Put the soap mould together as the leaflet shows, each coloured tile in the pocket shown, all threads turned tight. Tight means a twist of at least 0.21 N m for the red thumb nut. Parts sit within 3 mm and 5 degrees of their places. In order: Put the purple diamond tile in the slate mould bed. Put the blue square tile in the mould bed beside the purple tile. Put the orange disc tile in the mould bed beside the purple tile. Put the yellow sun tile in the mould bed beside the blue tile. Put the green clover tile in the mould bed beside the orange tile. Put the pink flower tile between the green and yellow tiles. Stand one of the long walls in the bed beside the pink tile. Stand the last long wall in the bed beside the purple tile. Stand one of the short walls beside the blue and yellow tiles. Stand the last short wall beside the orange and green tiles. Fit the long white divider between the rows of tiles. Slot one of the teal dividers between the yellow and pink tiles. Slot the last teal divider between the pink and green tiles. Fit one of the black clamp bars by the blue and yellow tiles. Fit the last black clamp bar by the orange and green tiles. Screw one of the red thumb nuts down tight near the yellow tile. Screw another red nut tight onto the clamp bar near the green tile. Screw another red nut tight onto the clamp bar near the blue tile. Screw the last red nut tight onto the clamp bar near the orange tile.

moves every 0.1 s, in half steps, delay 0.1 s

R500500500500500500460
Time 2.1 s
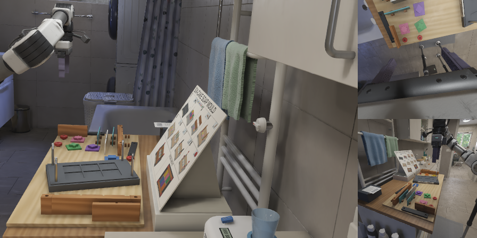C515 R392567636501600500513500401110e394535549

R506504500500504500460
R514508497500510500460
R527528495500522500500
R537556494500532500500
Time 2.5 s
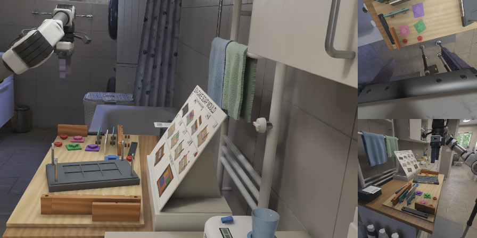C515 R394568636501600500508500400110e394535548

R547578492500538500500
R549588492500540500500
R544578492500534500500
R531560494501526499460
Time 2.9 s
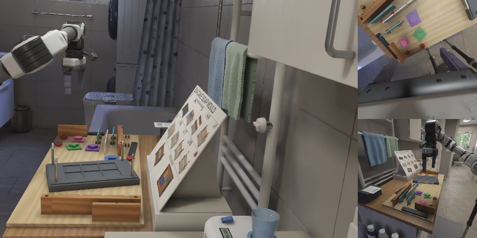C515 R404585634500600500481500402097e394539545

R525548494501520499460
R524544495501518499466e514538494
R530556495500524500500e521552496
R538578495500530500500
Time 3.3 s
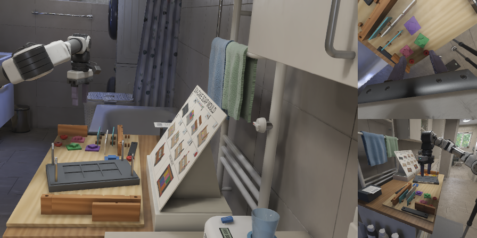C515 R410595633501600501466501406049e396545543

R542594494500534500500
R542602494500534500500
R540602494500532500500
R532598495501526499500
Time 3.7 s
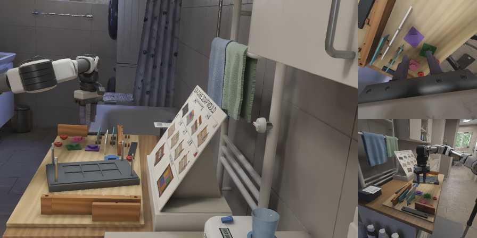C515 R418615632500600500445500417042e399554542

R521582496501518499500
R510560498501510499500
R504536499
hold
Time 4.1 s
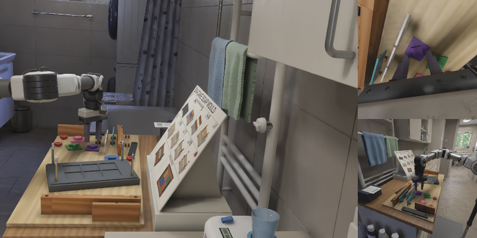C515 R422631631500600501436501424042e401562542

R500502500
hold
hold
R501506499
R503516497
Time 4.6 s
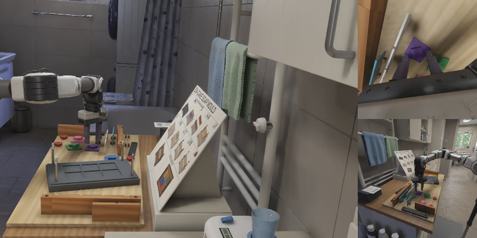C515 R422632631501600501436501423042e401563542

R503522497499500499500
R501524499
R499518501
R499508501
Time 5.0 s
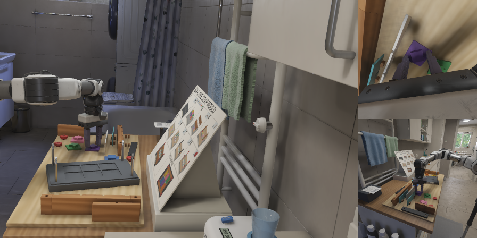C515 R423636630501600500436501423042e402564542

hold
R501500499500500500460
R500500500500500500460
R500500500500500500460
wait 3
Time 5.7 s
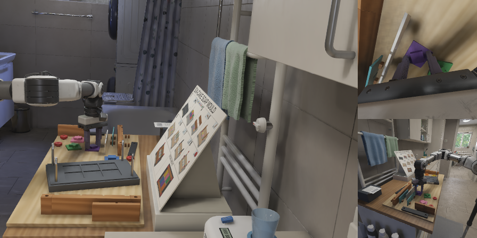C515 R423637630501600500436501423042e402565542

hold
R500500500500500500465
hold
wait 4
R500486497
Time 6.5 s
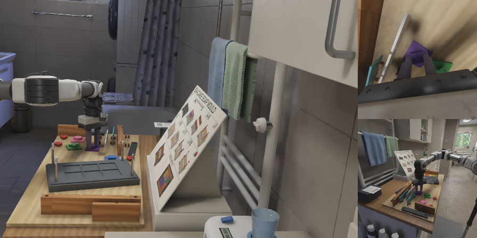C515 R423637630501600500436501423027e402565542

R501474493
R504468479500498500500
R507470462500494500500
R512472439500492500500
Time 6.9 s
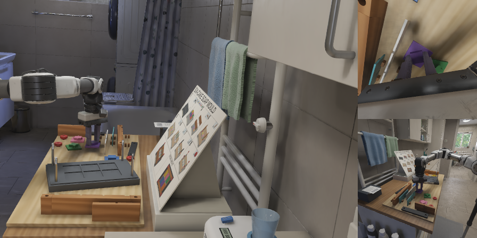C515 R423632627502600500437501423027e400563541

R515476422500490500500
R516480409500488500500
R516482406500488500500
R516488418500490500500
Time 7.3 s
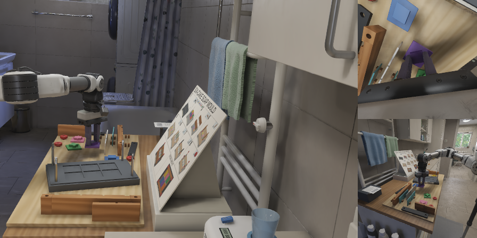C515 R426627611502600501443501418027e391561529

R513492435499492501500
R509496450499492501500
R508496457500494500500
R511496446500494500500
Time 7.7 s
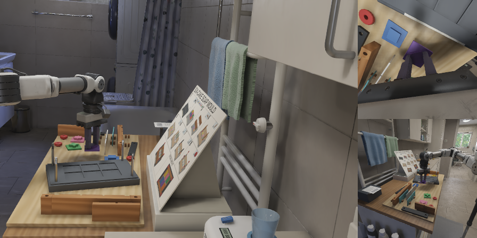C515 R429625598501600500448501414027e382561520

R513494426500490500500
R516496412500488500500
R517500405500488500500
R516506415500490500500
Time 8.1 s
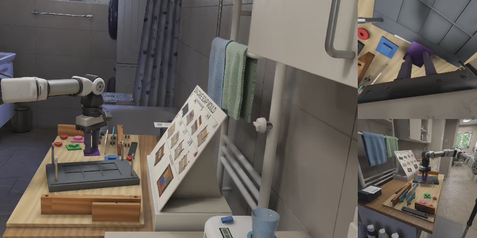C515 R431624582501600501454501411027e374562513

R513510429499492499500
R509518453499494499500
R505520472500496500500
R501514487
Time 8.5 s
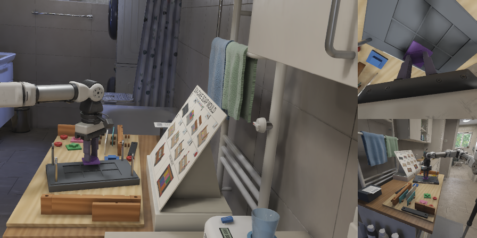C515 R434627569501600501459501409027e366564508

hold
R500500500
hold
hold
R500504500499500501500
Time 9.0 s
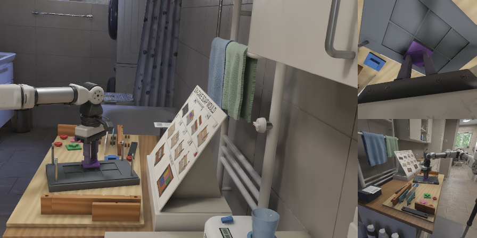C515 R434628568501600501460501409027e365565507

R499506499
R499506499499498501500
R499506499
R500508500
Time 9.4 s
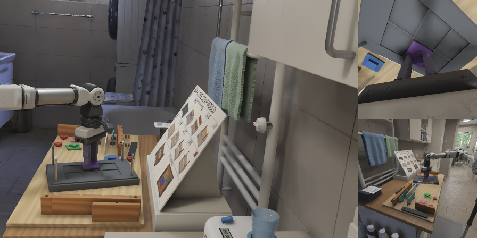C515 R434629567500600500460500408027e365565507

R500508500
R500508500
R500506500
hold
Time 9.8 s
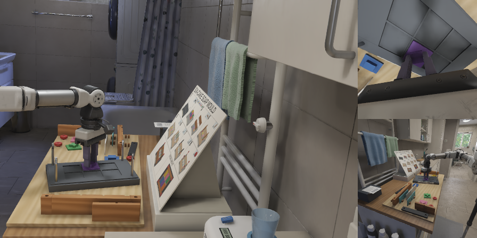C515 R434631567500600500460500408027e366566507

hold
R500502500500500500510
R500502500500500500509
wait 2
R501496501
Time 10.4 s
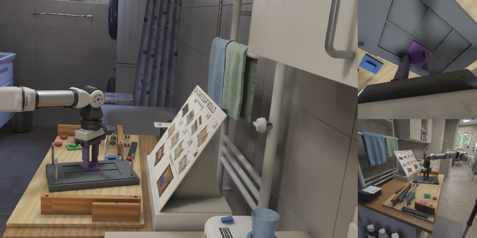C515 R434631567500600500460500408037e366566507

R501484501
R501470501500502500500
R504466513500512500500
R509470528500522500507
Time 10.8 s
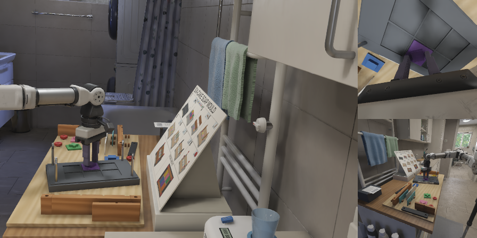C515 R434628568500600500460500408036e366565508

R518480551500538500500
R523490565500550500500
R523498565500550500500
R520504559500544500500
